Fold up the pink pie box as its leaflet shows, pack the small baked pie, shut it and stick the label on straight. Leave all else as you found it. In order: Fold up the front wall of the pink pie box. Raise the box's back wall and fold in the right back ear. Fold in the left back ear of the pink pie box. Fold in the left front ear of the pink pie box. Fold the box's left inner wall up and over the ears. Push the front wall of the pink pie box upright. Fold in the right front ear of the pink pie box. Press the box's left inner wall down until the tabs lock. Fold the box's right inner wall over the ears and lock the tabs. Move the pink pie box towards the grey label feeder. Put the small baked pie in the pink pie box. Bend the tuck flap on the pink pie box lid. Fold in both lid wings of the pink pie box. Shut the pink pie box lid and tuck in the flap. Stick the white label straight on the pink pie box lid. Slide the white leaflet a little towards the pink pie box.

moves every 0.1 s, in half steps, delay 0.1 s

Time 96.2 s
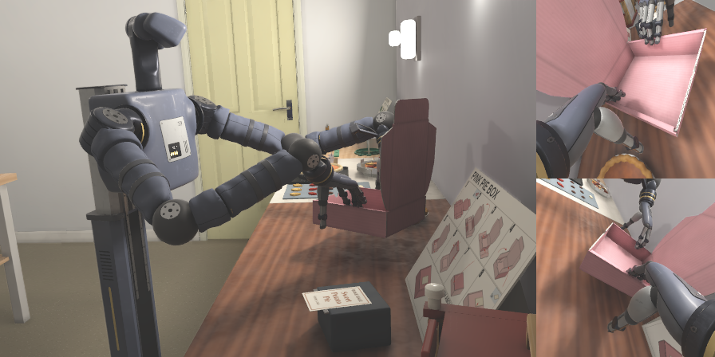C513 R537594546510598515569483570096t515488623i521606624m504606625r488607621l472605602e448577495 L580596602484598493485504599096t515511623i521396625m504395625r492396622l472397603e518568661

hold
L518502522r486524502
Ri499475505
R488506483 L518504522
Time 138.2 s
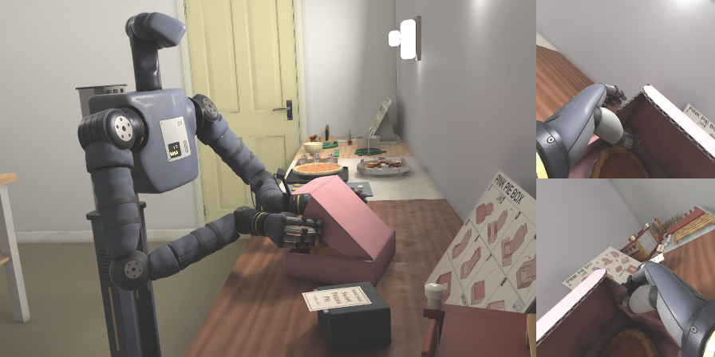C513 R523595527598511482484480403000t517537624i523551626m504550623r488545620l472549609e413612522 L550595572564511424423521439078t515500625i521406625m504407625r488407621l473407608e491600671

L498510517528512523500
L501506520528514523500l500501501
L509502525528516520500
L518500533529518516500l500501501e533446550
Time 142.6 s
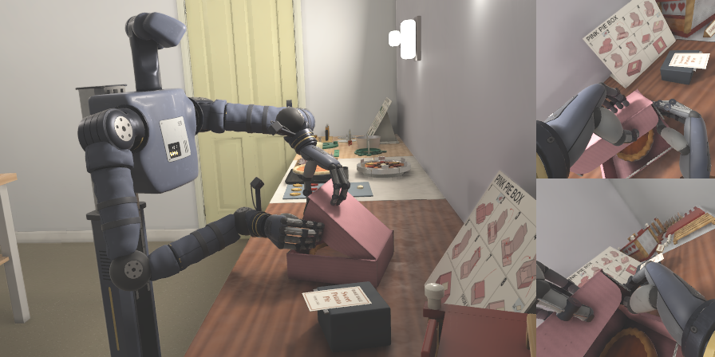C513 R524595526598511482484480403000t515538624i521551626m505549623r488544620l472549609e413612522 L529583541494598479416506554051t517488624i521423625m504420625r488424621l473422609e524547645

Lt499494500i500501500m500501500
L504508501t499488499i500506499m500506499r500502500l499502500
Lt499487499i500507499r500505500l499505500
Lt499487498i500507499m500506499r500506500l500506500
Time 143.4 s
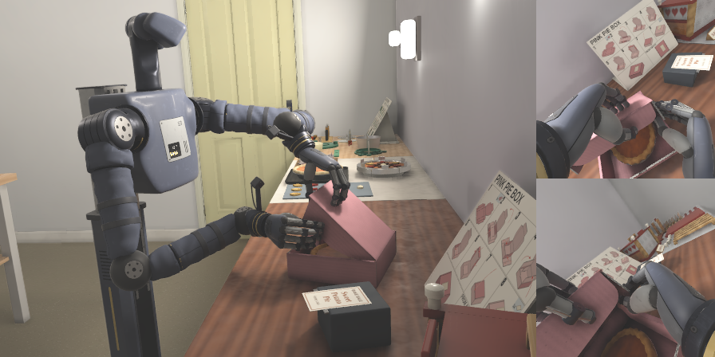C513 R524595526598511481484480403000t515538624i521551626m505549623r488544620l472549609e414612522 L529584541498597477416511553045t516484625i521424626m504424625r488424621l472422609e523548645

Rt500499500i500501500m500501500r500501500l500501500 Lt498499500
Rt500498500i500502500m500502500r500503500l500503500 Lt498497500
Rt500497500i500503500m500504500r500504500l500504500
Rt500497499i500505500m500505500r500506500l500505500 Lt499496500
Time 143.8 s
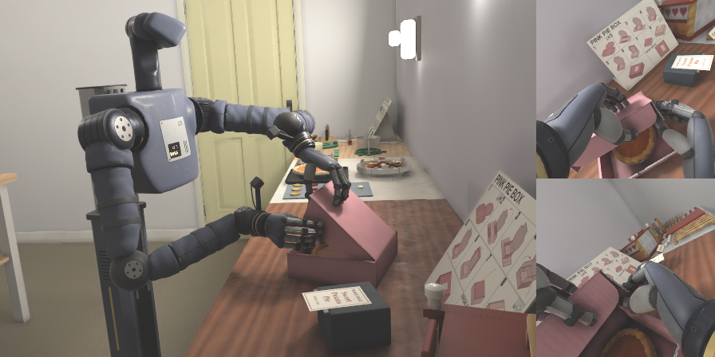C513 R523595526598511482484480403002t515535625i520553626m505551624r488545620l472550609e413612522 L529584541498597477416511553049t515487625i521422626m504423625r488422621l472420609e523548645

Rt500489500i500515500m500513501r500515501l499517500
Ri500514499m500514501r500520502l500515500 Lt500496500m500502500
Rt500494500i501510499m500512501r500515501l500510500
Rr500509500l501507500 Lt500495500m500503500
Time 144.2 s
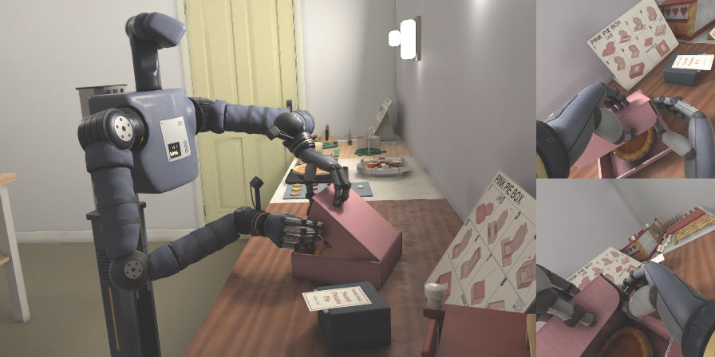C513 R523595526598511482484480403024t515526625i520565626m505563624r488561621l472565610e413612521 L529584541498597477416511553049t514486625i521422626m504421626r488422621l472420609e523548645

Rl500504500 Lt500495499
Lm501504499
Lt500495499
Lm500505499
Lt500494499m500505499
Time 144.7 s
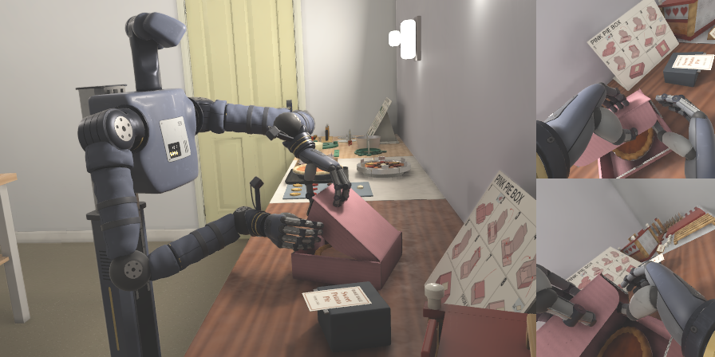C513 R523595526598511482484480403030t515524624i521569625m505569625r488570621l472572610e413612521 L529584541498597477416511553049t515485624i521422626m504421626r488422621l472420609e523548646

hold
R499502499500498503500 Lm500506499
R497508497502492513500 Lt500493500
R494514497505486524500
R491514497507482528500 Lm500507499
R490514496504482528500
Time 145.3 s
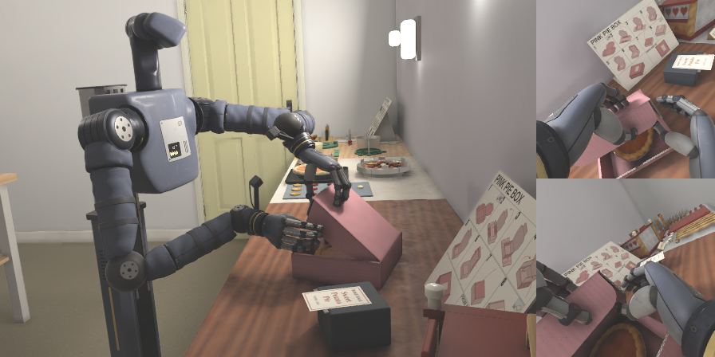C513 R523597526597521488492480402030t515524624i521569625m505569625r488570621l472572610e411612519 L530584541498597477416511553048t515485624i521422626m504421625r488422621l472420609e523548645

R491512492504482528500 Lt500493499
R490508485503482530500e488478451 Lt500492499m500508498
R485500475498480528500e488468437
R483494465497480527500e483462433
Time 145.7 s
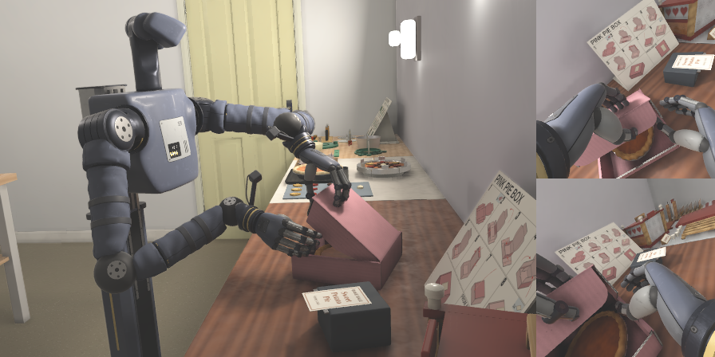C513 R520600525591541502509483402030t515524624i521569625m505569625r488570621l472572610e408608511 L530584541498597477416511553048t515484624i521422626m504421626r488422621l472420609e523548646

R483492462495480526500e485456434 Lm500508498
R483490462491480524500 Lm500508498
R481492455484478518500 Lm500509498
R483490448478476509500
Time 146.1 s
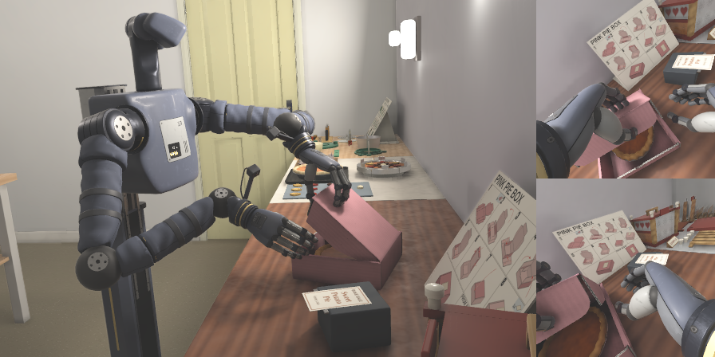C513 R516599518580559513528483405030t515524624i521569625m505569625r488570621l472572610e404599496 L530584541498597477416511553047t515484624i521422626m504421625r488422621l472420609e523548646

R481492447473476505500
R480492446472476504500 Lt501492499
R480492446473476505500e453418445 Lm500509498
R482492445475476504500e457414452 Lm500510498
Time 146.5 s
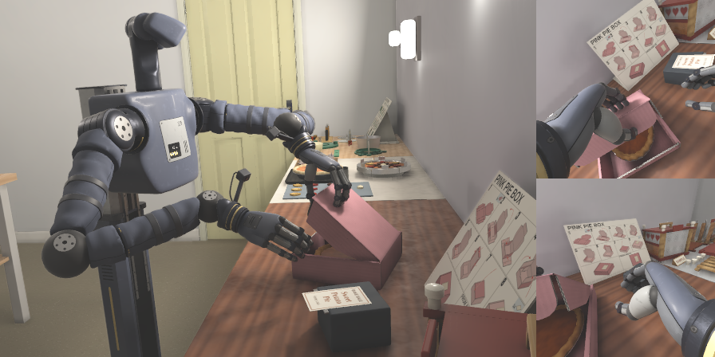C513 R511598506574566515545467417030t515524624i521569625m505569625r488570621l472572610e393585483 L530584541498597477416511553047t515484624i521422626m504421625r488422621l472420609e523548646

R482492445473476502500 Lt501491499
R482492445472476504500 L499504501500498500500
R481490447472476504500 L493514505495496493500
R481492447473476502500 L490526507492494488500
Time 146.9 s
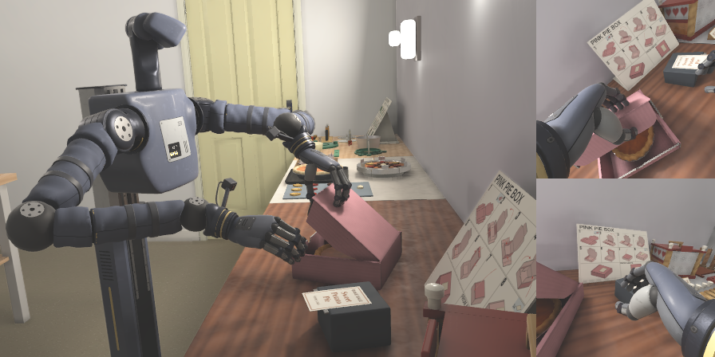C513 R507596494569571514560454435030t515524624i521569625m505569625r488570621l472572610e384567474 L529584541499597476416512553047t515484624i521422626m504422625r488422621l472420609e523548646

R482494445473476500500 L488532510491492486500
R484492447473476497500 L488534510491494486500m500509499
R484492450474476495500 L488534508492496488500
R484494455474476492500 L488534508492496488500e495524506
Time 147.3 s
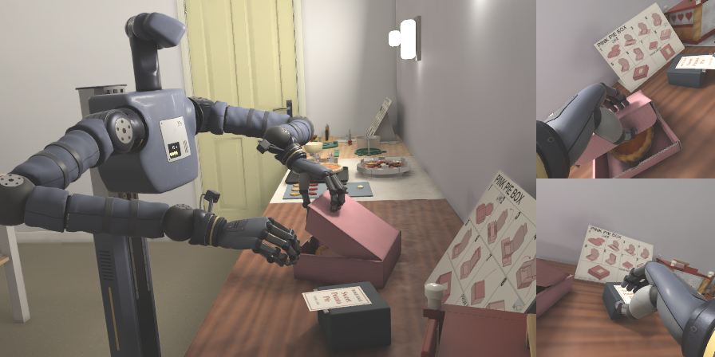C513 R503594482567573511570442458030t515524624i521569625m505569625r488570621l472572610e378554472 L527589543510595470416524548046t515484624i521422626m504423625r488422621l472420609e523554648

R486496457476476491500 L488534508490496488500
R484498455477480492500 L488530508491496489500
R486500468484488496500 L493522505495496493500m499508499
hold
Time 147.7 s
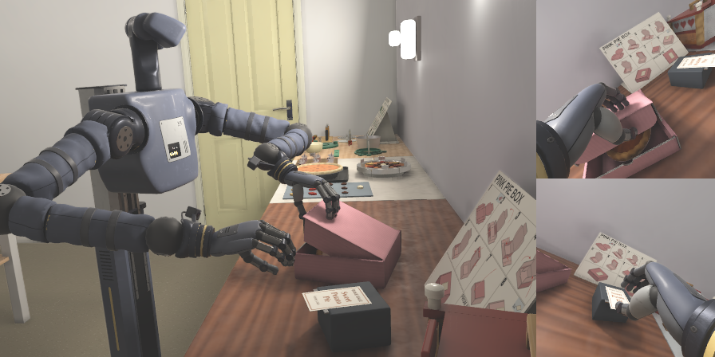C513 R500593472569572510572433482030t515524624i521569625m505569625r488570621l472572610e371562477 L525595544521591464418537544046t514484624i521422626m505423625r488422621l472420609e521559649

L501504501
Lt502491499
Lm500508498
hold
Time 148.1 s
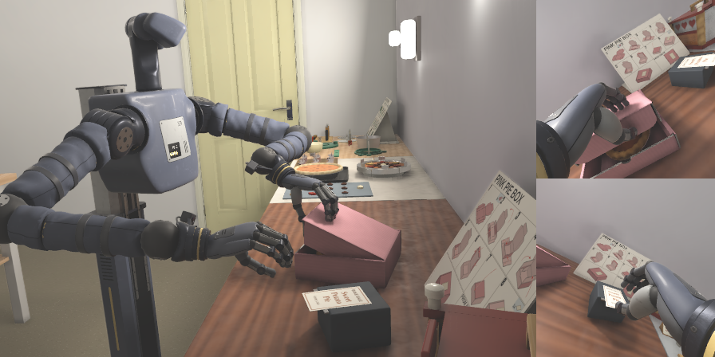C513 R499593471569572509572432486030t515524624i521569625m505569625r488570621l472572610e370565478 L525596544523590463418538543046t514484624i521422626m504423626r488422621l472420609e521561649

R501498501 Lt503490499
hold
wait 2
R495498479488490495500e500566533 L496516502497500494500m499508498
R490502458480482489500e511616559 L492530503494500486500
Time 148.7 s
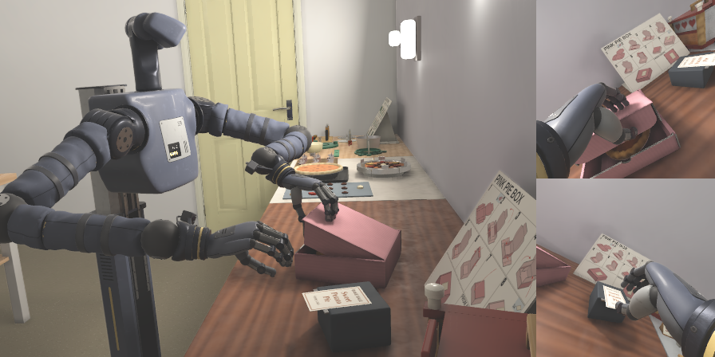C513 R499593471569572509572432486030t515524624i521569625m505569625r488570621l472572610e370565478 L525596544523590464418538543046t515484624i521422626m504423625r488422621l472420609e521561649

R491526454480480484500 L490534505492498485500
R502548466482482478500 L492532506492498485500t502491498
R516574485491490475500 L493530505494500486500
R526584502499498475500 L496526504495500490500t502492499m500509498
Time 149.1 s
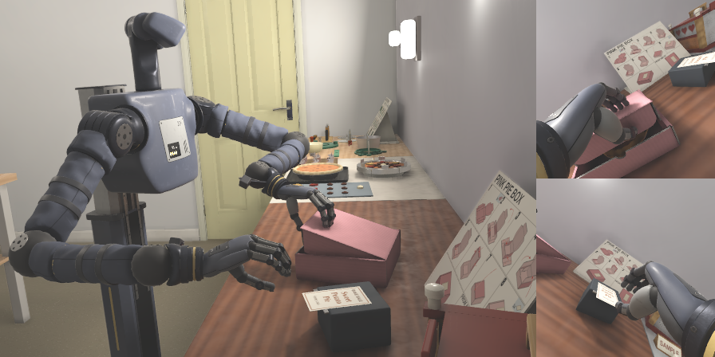C513 R498598462576564509564423505030t515524624i521569625m505569625r488570621l472572610e378590492 L523602545533585459423550541046t515483624i521422626m504422625r488422621l472420609e519567650

R520556508502502483500 L499516501
R507520504 Lt502493499
hold
hold
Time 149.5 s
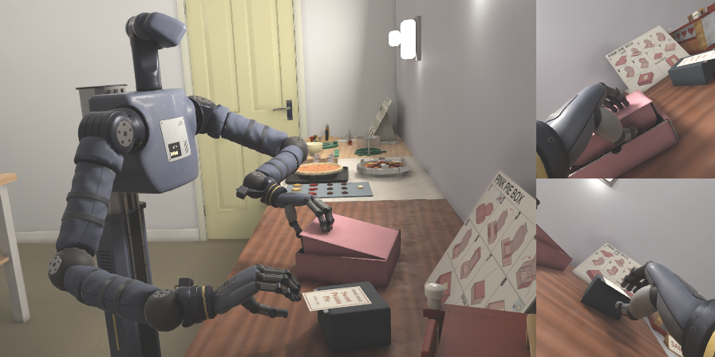C513 R502609463584554509553416506030t515524624i521569625m505569625r488570621l472572610e388602502 L523605545537582457426554540046t516483624i521422626m504422625r488422621l472420609e517569650

Lm500510498
hold
R511498502t500506500i500496500m499496500r500495500l500495500 L496502502502498504500t501492499
R531498505 L490504505503498511500e504492498
